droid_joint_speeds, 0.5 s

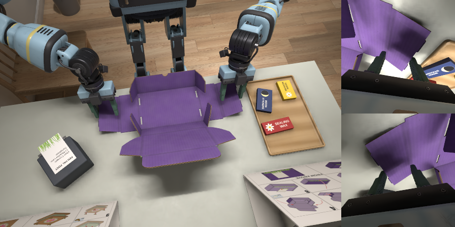R joints 70 51 -95 111 41 -61 78, 433 -233 38, 37 5 -93, 6 99 8, 61. L joints 29 38 -39 111 30 -80 47, 441 228 40, 38 -8 -92, -3 99 -10, 61. Torso joints 510. Base. Camera 820 -48 784, -42 5 -91, 16 99 -2

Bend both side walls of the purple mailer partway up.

[0.17, -0.01, 0.09, 0.06, 0.45, -0.13, -0.23, 0.45, 0.19, -0.05, 0.05, 0.07, 0.30, -0.31, -0.05, 0.46, 0.000, 0.000, 0.000, 0.000]
